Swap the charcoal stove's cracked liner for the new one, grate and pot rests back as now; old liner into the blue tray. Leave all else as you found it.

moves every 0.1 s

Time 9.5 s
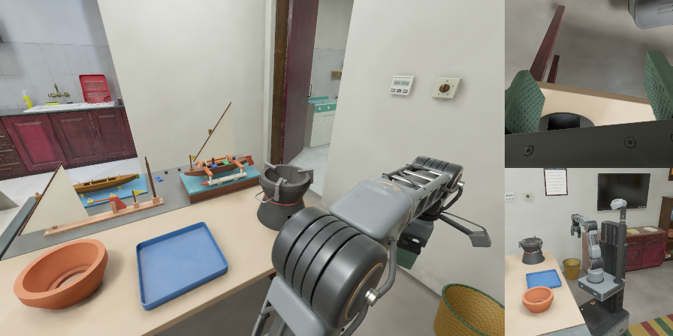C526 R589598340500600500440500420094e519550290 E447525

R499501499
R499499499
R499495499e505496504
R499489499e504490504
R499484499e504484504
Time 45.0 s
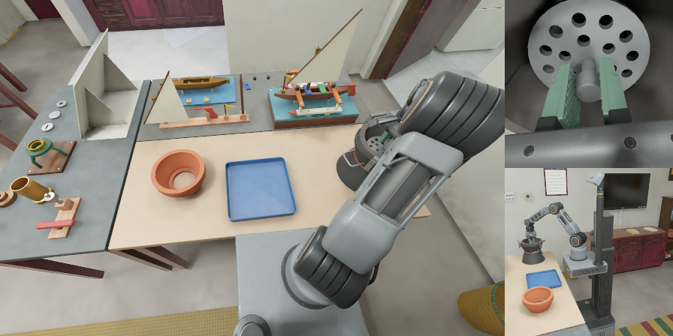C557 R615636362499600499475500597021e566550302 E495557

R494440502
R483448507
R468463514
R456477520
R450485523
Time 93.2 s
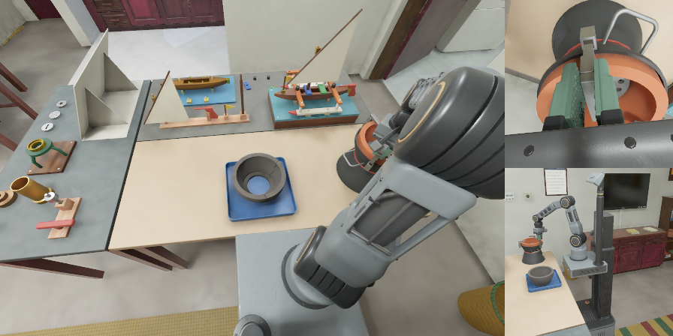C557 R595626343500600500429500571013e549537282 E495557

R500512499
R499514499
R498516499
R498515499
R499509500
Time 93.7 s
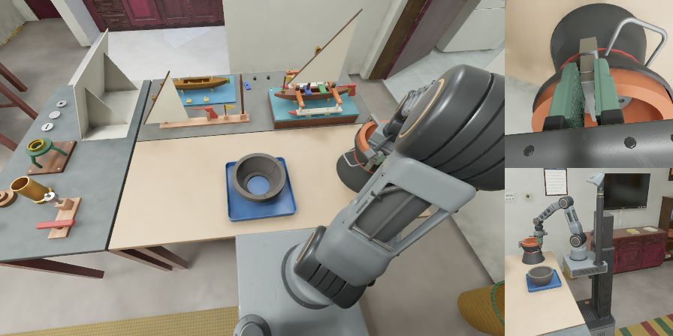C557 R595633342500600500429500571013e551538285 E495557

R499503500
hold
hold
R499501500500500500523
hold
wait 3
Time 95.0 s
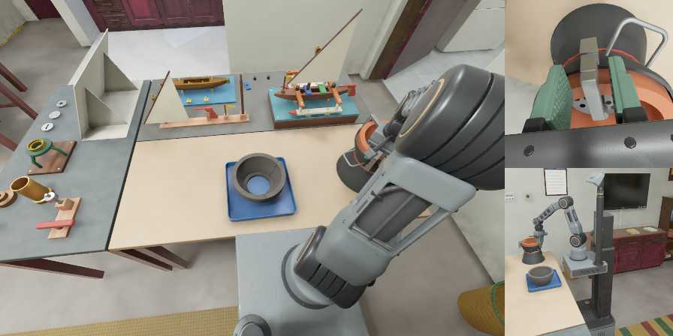C557 R595633342500600500429500571036e551538285 E495557

R506478502501497500500
R520473505500493500500
R536477510500489500500
R547489513500485500500
R554499515500483500500
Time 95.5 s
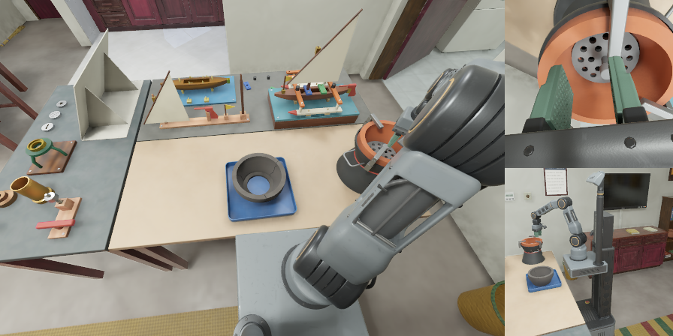C557 R609622346500600500419500559036e556539287 E495557

R556502515500482500500
R556502516500482499500
R555501515500482499500
R548508513500484499500
R535519509500489499500
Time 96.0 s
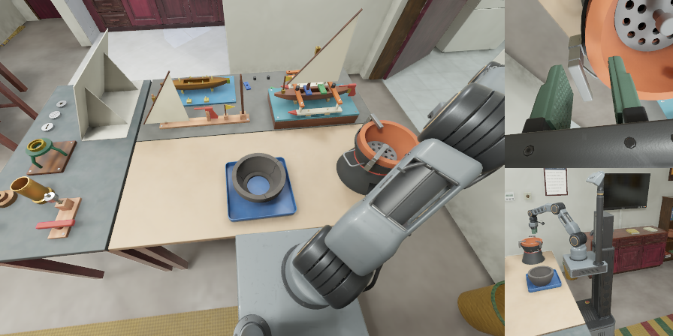C557 R637623354500600500405500531036e574553299 E495557

R518526506500494499500
R506525503
R500518500501499500500
R499508499
hold
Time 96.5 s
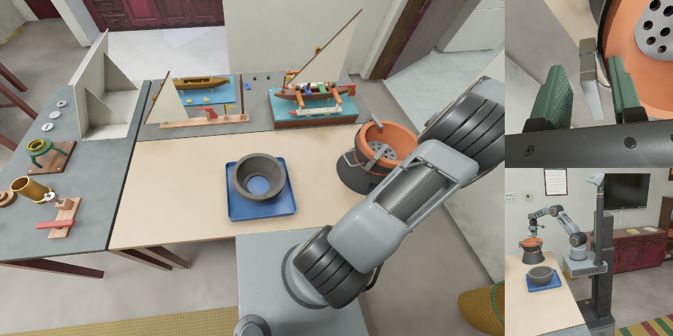C557 R643632355500600500403500526036e580559302 E495557

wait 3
R498501500500500500464
hold
hold
R499500499
hold
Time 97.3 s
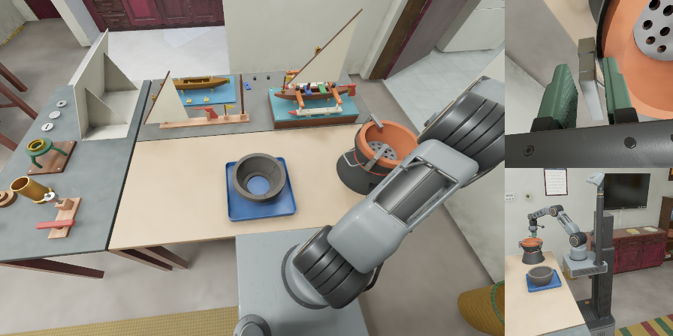C557 R643633356500600500403500526026e580559302 E495557

hold
hold
hold
R499499499
R499492499
R499484499500499499500
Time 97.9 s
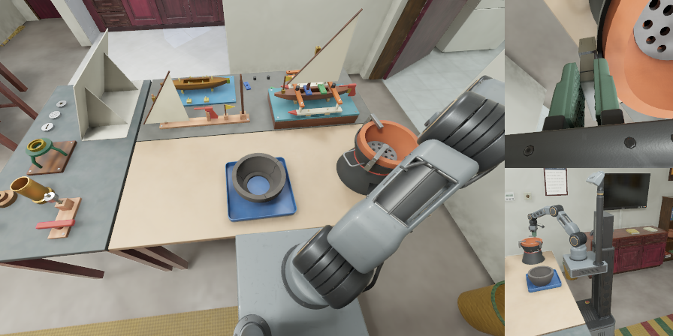C557 R643632355500600500403499526012e579558302 E495557

R498480499500493499500
R498481500499483500500
R498488499499468500500
R498495499500454500500
R498500499500448500500
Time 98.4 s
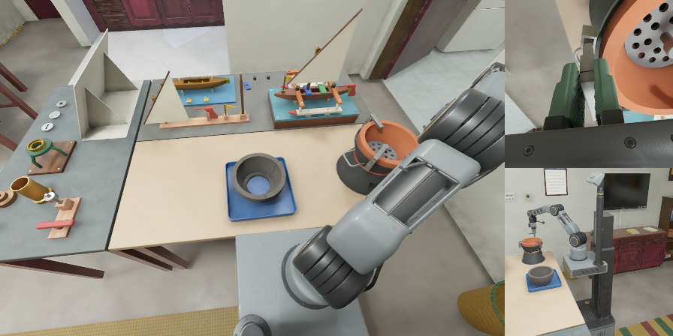C557 R642624355500600500401500483012e578557301 E495557

R498500499500447500500
R498500500500446500500
R498500499500447500500
R498500499500453500500
R498500499500461500500
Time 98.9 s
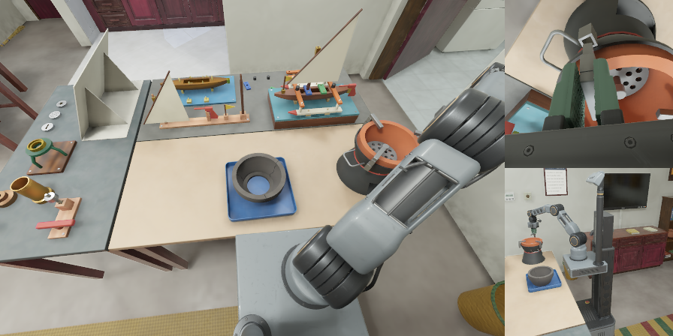C557 R642624355500600499455499411012e578557301 E495557

R498500500501477500500
hold
R499500499
R499500499500500500500
hold
hold
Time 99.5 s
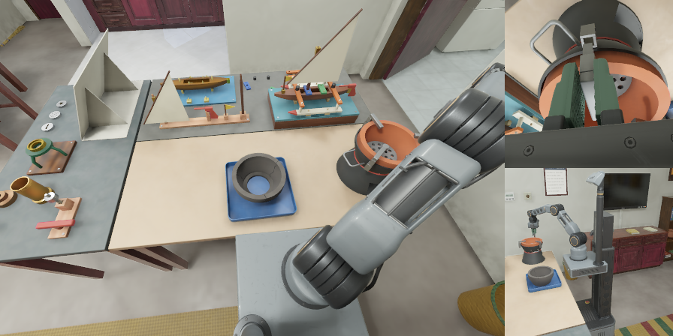C557 R642624355500600500474500404012e578556301 E495557

R499504499
R499508499
R499512499
R499514499
R499515499
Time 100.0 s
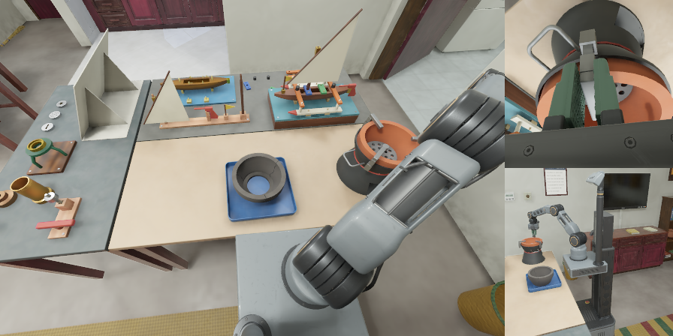C557 R642629355500600500474500404012e579557302 E495557

R499514499
R499509499500500499500
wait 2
R499500500500500499540
R499500500500500499540
R499500500500500499540
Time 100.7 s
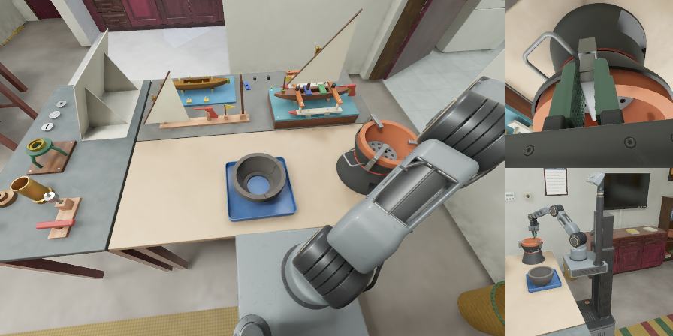C557 R642633355500600500474500403012e579558302 E495557

R499500500500500499540
R499500500500500499540
R498500499500500500540
R498500499500500500539
R499500499
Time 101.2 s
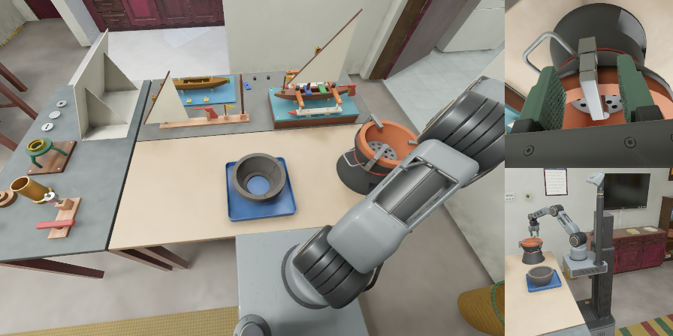C557 R642632355500600500474500403052e579558302 E495557

hold
hold
hold
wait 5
R499499499
R499493499
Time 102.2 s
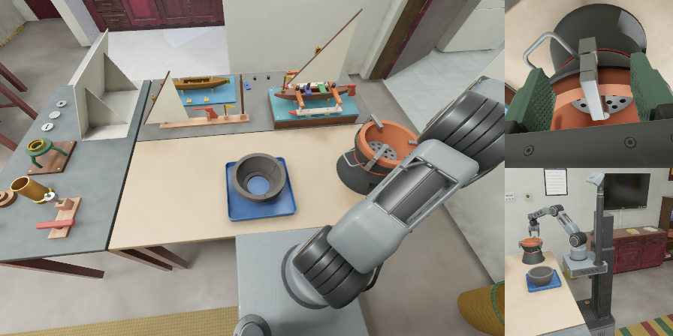C557 R642632355500600500474500403070e579558302 E495557

R499484499
R501470499
R505459498
R512455496
R517458495
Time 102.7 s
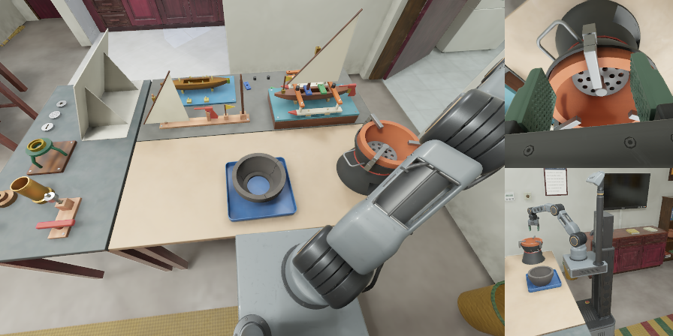C557 R645616354500600500474500403070e579557300 E495557

R516469495
R512480496
R505492497
hold
R498501499
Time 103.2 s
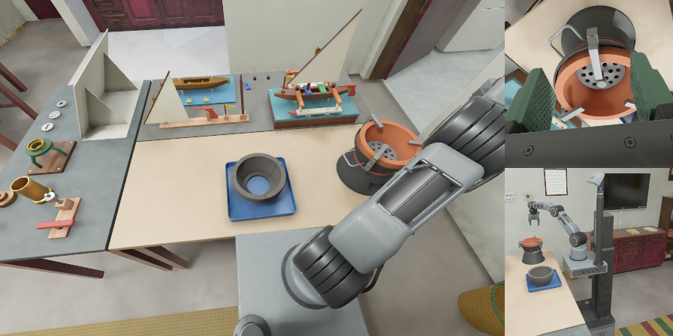C557 R651606353500600500474500403070e582560301 E495557

hold
hold
hold
hold
hold
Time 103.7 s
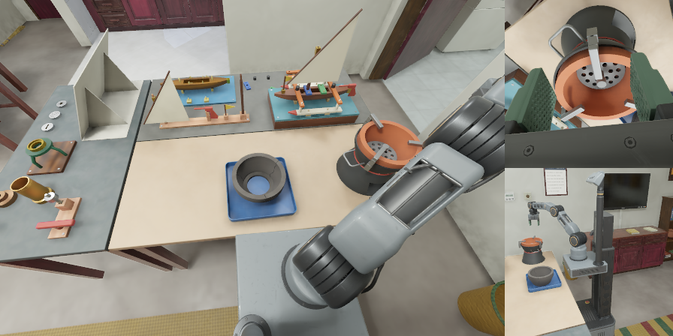C557 R651606353500600500474500403070e582560301 E495557

hold
hold
hold
hold
hold
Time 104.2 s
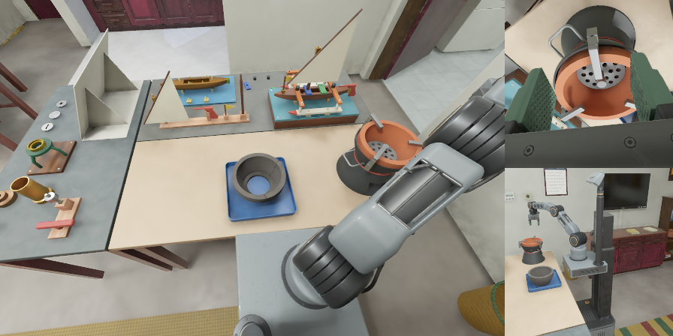C557 R651606353500600500474500403070e582560301 E495557

done
